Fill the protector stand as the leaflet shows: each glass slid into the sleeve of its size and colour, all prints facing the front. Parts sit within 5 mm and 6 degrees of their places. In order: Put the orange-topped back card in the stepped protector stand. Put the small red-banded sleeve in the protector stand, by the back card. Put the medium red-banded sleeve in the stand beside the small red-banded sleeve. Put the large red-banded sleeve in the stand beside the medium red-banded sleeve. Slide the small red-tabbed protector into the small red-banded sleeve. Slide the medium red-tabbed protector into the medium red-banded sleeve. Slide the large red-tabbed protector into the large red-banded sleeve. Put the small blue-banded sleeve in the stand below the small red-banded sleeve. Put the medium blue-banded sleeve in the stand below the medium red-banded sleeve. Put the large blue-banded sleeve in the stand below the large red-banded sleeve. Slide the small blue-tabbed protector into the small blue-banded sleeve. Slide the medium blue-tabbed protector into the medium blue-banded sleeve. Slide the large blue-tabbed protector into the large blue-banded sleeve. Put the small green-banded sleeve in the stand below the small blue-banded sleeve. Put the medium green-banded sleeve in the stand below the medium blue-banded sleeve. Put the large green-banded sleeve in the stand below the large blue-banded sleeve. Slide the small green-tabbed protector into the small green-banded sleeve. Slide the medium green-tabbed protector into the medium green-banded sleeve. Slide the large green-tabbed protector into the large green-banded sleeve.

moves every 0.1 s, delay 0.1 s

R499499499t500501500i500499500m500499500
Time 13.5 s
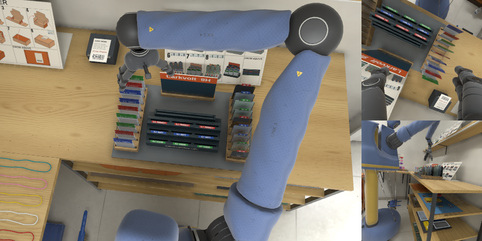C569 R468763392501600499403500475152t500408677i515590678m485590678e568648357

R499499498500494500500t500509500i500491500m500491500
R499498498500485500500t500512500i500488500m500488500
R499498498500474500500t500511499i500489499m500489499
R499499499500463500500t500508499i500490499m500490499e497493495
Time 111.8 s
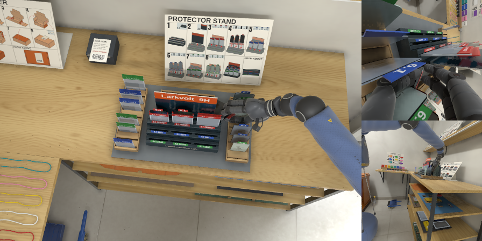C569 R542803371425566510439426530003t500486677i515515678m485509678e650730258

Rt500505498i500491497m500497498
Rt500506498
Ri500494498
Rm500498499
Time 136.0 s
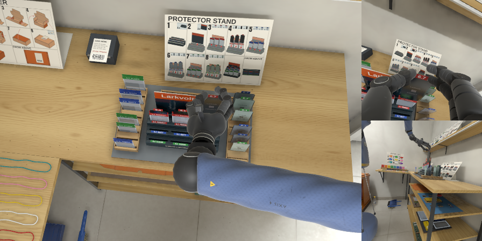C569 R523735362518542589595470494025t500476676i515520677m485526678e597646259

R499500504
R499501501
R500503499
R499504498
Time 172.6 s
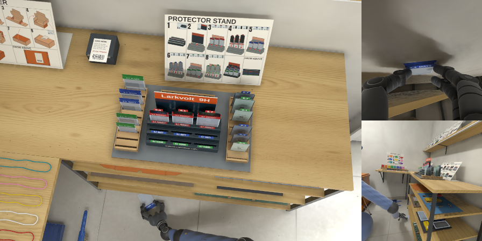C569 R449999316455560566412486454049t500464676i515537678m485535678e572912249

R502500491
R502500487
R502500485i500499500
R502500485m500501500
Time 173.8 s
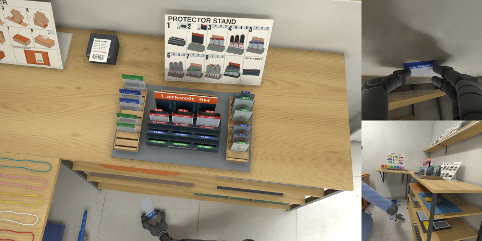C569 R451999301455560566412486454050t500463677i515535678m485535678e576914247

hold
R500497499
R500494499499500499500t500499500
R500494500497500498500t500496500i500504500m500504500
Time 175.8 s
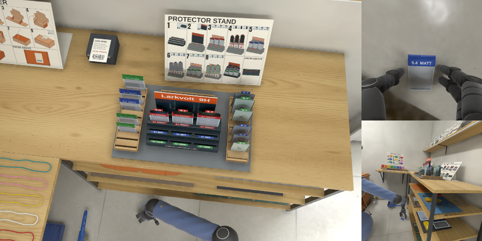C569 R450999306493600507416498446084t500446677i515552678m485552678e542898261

R498501502492499493500
hold
R499499500499500498500
hold
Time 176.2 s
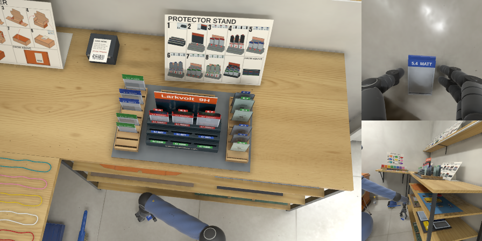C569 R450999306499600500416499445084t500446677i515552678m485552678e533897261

hold
R500501500499500500500t500504500i500497500m500497500
R500503500
R500503499t500502500
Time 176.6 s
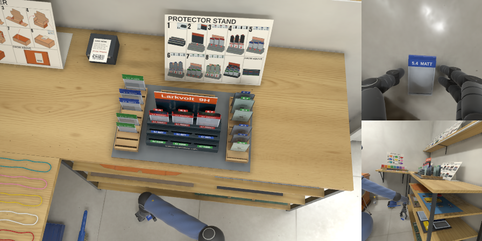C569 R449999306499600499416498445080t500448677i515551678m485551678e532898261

R499503499t500505500i500496500m500496500
Rt500501500i500499500m500499500
R500501500
Rt500499500
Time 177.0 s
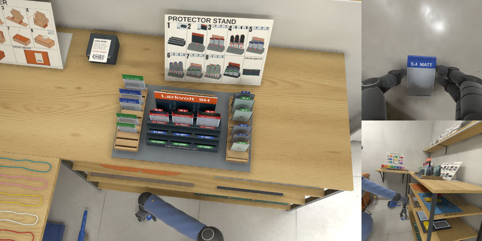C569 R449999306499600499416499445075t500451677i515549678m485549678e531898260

Rt500498500
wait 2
R501500500499500500500t500498500
R501501500499500501500t500504500i500496500m500496500
Rt500505500i500495500m500495500
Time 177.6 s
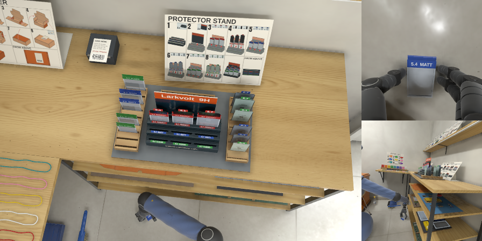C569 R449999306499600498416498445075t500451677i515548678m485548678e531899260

Ri500495500m500495500
Rt500502500i500499500m500499500
Rt500508499i500496499m500496499
Rt500513498i500492499m500492499
Rt500514498i500491499m500491499
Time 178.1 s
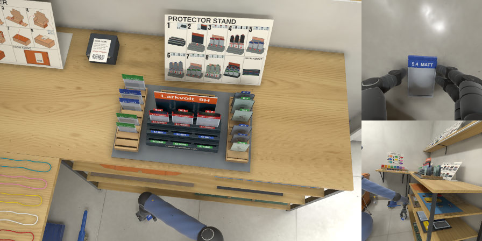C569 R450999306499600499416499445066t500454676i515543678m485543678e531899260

hold
Rt500504500i500498500m500497500
Rt500501500i500500501m500500501
Ri500501500m500501500
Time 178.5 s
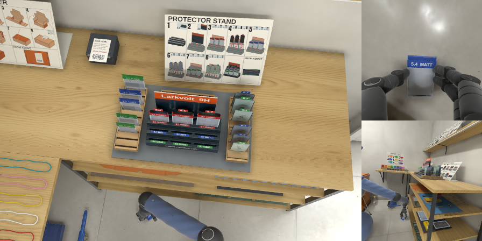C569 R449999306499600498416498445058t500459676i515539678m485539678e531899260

Rt500500501
Rt500500501i500502500m500501500
Rt500499500m500502500
R500500499t500499500
R500498500
R500496500e498497502
R500494500t500499501i500501501
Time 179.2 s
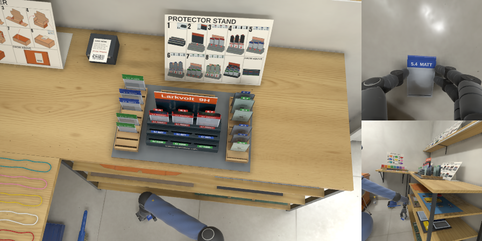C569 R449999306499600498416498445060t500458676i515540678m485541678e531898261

R500494500t500499501
R500494500i500501500m500501500
hold
hold
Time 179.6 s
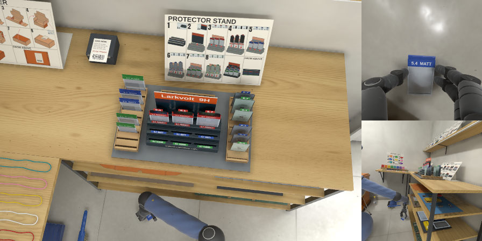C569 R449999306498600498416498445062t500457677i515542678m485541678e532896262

hold
Rt500496499i500504500m500504500
R501499500
R501500500t500497500
R501502500
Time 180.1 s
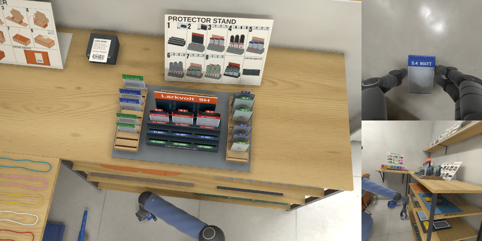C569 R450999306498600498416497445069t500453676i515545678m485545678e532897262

R500504500
R500504500
hold
R500501500
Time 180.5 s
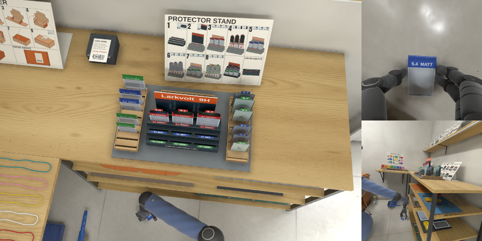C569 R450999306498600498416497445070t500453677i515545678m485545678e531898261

hold
hold
R500501499
R500502499
hold
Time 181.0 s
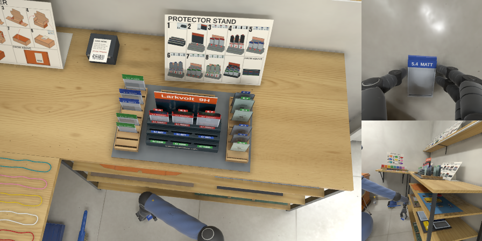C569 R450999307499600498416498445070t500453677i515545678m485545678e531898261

hold
R500502499499500501500t500503500i500497500m500497500
Ri500498500m500498500
Rt500505500i500497500m500497500
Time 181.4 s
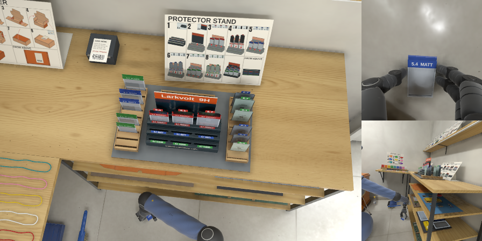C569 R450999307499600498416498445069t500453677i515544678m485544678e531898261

Ri500497500m500498500
Rt500505500m500498500
Rt500505500i500498500m500498500
Rt500502500i500501500m500501500
Rt500503500m500501500
hold
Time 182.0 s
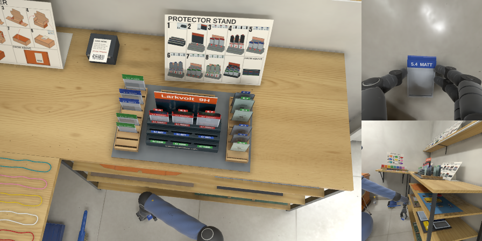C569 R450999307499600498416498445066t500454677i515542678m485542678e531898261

hold
R499501499t500504500
R499500499
Rt500505500
hold
R499499499
Rt500504500
R500499499
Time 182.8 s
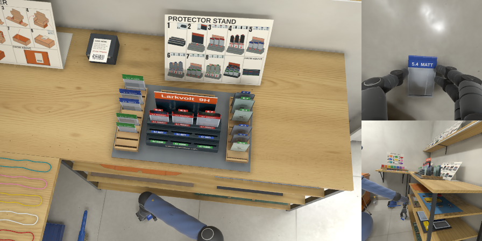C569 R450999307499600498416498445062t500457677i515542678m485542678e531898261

R500498499
R500496500t500501500
R500495500t500499500
R500494500t500498500
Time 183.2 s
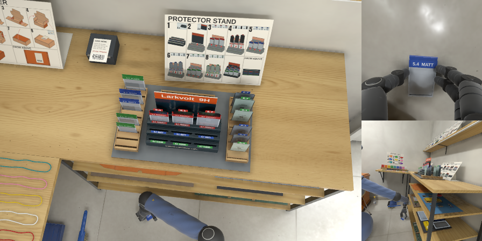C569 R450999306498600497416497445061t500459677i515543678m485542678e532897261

R500495500t500497500
R500496500
hold
hold
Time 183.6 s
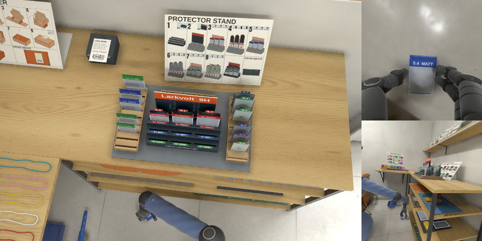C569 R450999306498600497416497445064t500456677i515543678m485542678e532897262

hold
R499499499501501499500t500501500i500499500m500499500
R497500498501501498500t500505499i500497500m500497500
Rt500501500i500499500m500499500
R499501499t500504500i500497500m500497500
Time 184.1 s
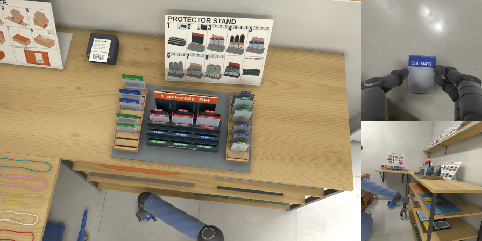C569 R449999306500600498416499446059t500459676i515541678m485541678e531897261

R500502499t500501500
R500502499t500502500
R500501500
Ri500499500
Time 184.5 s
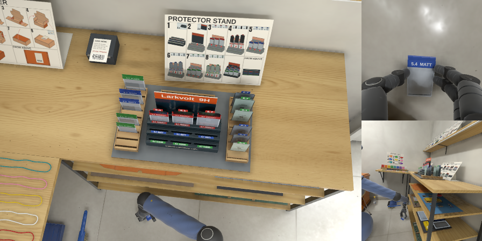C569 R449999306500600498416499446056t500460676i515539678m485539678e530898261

hold
Rt500499500
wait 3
R500500500t500504500i500496500m500496500
Rt500512500i500488500m500488500
Ri500488500
Rt500503500i500499500m500501500
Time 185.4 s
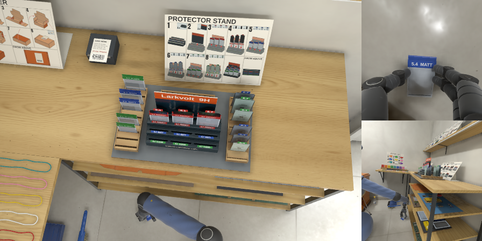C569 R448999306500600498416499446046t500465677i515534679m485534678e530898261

Ri500499499m500499499
Rt500503498i500497498m500498499
hold
hold
Ri500497499
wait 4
R500498500
R500497500
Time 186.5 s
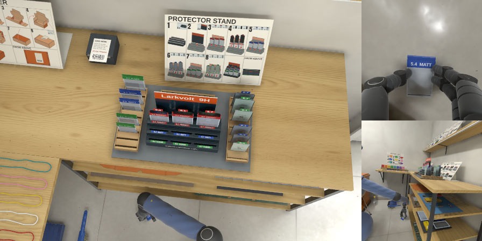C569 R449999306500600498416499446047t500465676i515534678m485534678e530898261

R500495500
R500494500
R500494500
R500494499
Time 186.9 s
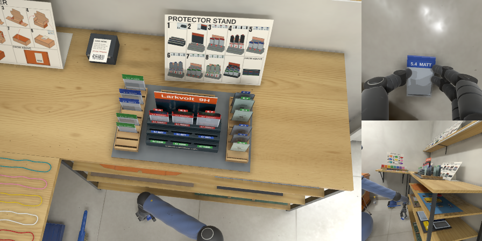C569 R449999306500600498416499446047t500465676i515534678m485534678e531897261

R500493499
R500493500
hold
hold
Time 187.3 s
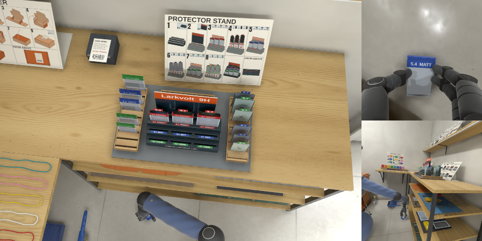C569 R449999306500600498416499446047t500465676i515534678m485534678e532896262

hold
R500495496500497500500
R500491492500493500500
R500487489500488500500
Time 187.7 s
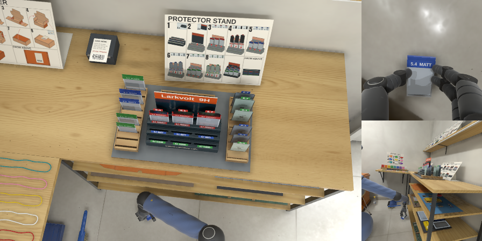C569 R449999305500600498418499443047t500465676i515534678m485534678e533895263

R500484485500484500500
R500479482500483500500
R500474480500483500500e511480510
R502471481500483499500
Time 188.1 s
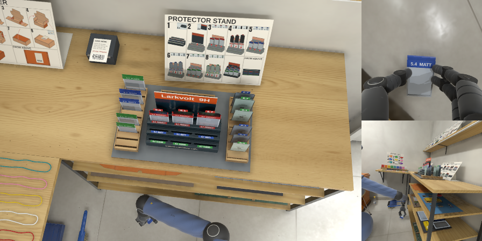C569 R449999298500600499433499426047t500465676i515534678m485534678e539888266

R503469484499482499500
R504468486499482500500
R505467488499483500500
R505467490499483499500
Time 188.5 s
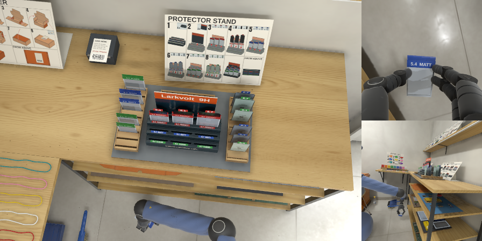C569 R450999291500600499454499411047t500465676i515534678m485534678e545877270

R504467490499483499500
R505467490500483500500
R505466491500483500500
R505466491500483499500e504471507
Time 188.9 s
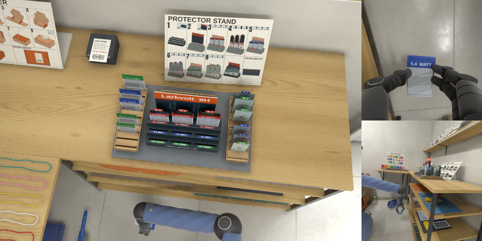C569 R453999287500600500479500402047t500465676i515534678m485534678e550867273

R504466492501483499500
R504466493501483499500
R504466494501483499500
R503465495502483498500
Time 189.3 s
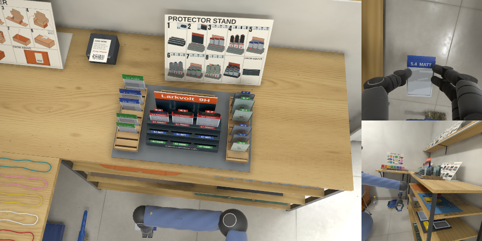C569 R455986284501600502504502400047t500465676i515534678m485534678e552854276

R503465497503483498500
R503465497504483498500
R503465498504483498500
R502465499504482497500
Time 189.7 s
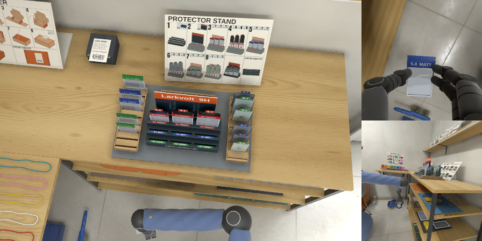C569 R456971283502600508530507405047t500465676i515534678m485534678e554841277

R502465500503483497500e499467502
R502465501504483497500
R502465502504483497500
R502466501504483496500e493455498
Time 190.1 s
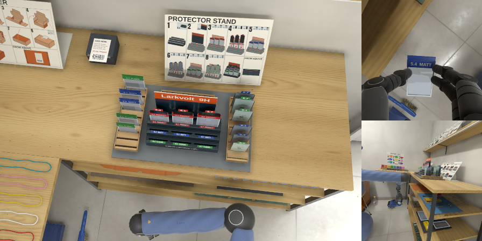C569 R457956283503599515554511416047t500465676i515534678m485534678e554826277

R502465501504483496500e489448496
R502464501504483495500e492456495
R503466501504484495500e499468495
R502466502504484495500e500471495
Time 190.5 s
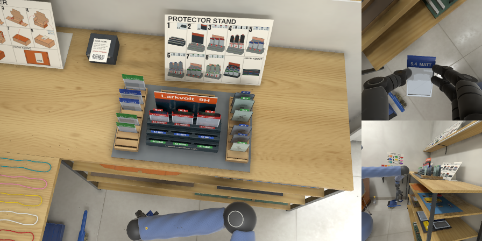C569 R459942284504598521574511433047t500465676i515534678m485534678e550807275

R502465502503483495500e499468493
R501465501503483495500e502470493
R502465501503484495500e502472492
R502465502502484495500e504473492
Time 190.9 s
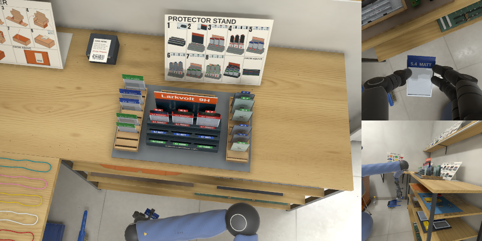C569 R460927285504596528589509454047t500465676i515534678m485534678e551793272

R502466502502484494500e502472491
R502470501501484494500
R501475501501484494500
R501481502500487496500
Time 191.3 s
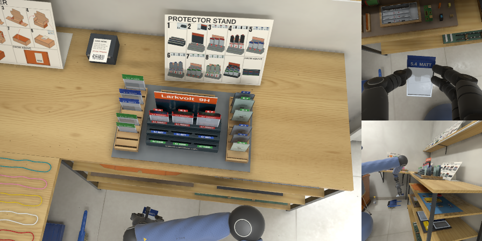C569 R461914286505595531597502477047t500465676i515534678m485534678e552782268

R501486501500491497500
R500492500500495498500
R499497499
hold
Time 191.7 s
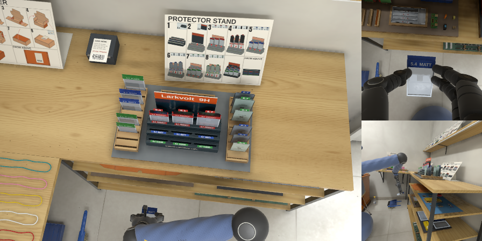C569 R461909287505595531599498489047t500465676i515534678m485534678e553779267

hold
hold
R499497499
R499493499e500495501
R500488499e500490501
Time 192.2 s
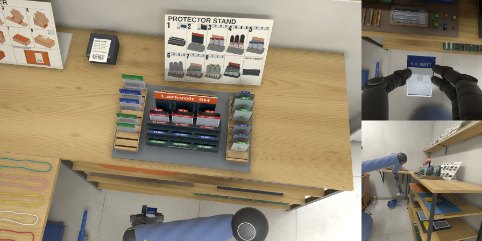C569 R461908286505595531599498489047t500465676i515534678m485534678e553778267

R500484499e501486501
R500482499e501485501
R499477500e501481500
R499473500e502479499
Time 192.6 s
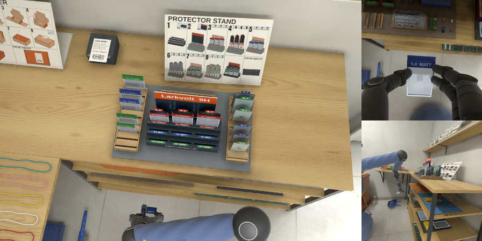C569 R461900286505595531599498489047t500465676i515534678m485534678e553770267

R499474499e502480499
R499479499e501482501
R499480500e500482501
R499478500e501481501
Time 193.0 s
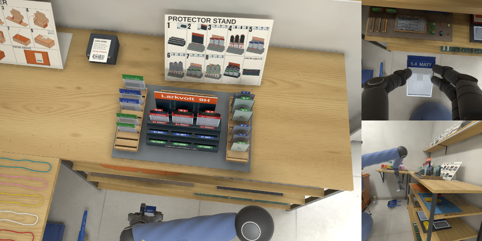C569 R461891287505595531599498489047t500465676i515534678m485534678e553761266

R500477499e501481501
R500477499e501481501
R499479499e501481501
R499478499e501481501
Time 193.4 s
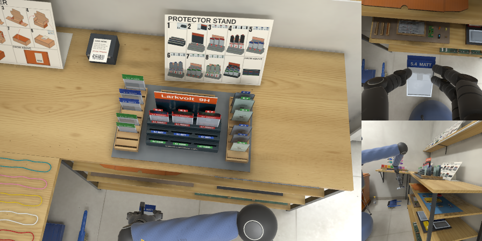C569 R461881286505595531599498489047t500465676i515534678m485534678e553752266

R499477499e501480501
R499476500e501479500
R499479500e501482501
R500479499e501482501
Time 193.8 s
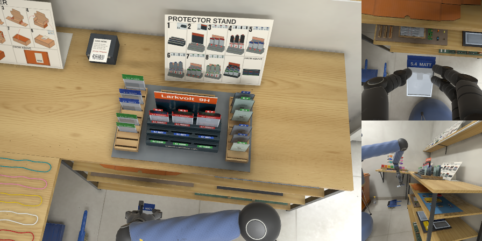C569 R461872287505595531599498489047t500465676i515534678m485534678e553743266

R500479499e501482501
R499477499e501481501
R499477499e501480501
R499477499e501480501
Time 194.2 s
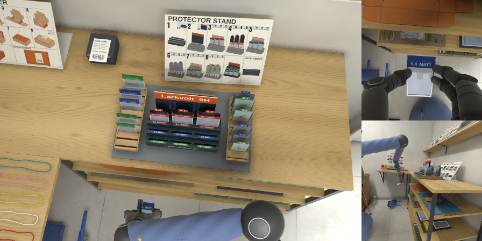C569 R461864287505595531599498489047t500465676i515534678m485534678e553736266

R499477499e501480501
R499477499e501480501
R499477500e501480501
R499477499e501480501
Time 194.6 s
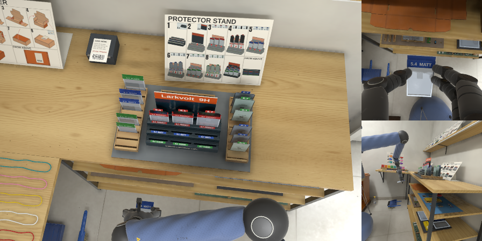C569 R461854287505595531599498489047t500465676i515534678m485534678e553724267

R499476499e501480501
R500477499e501480501
R500477499e501479501
R499477499e501480501
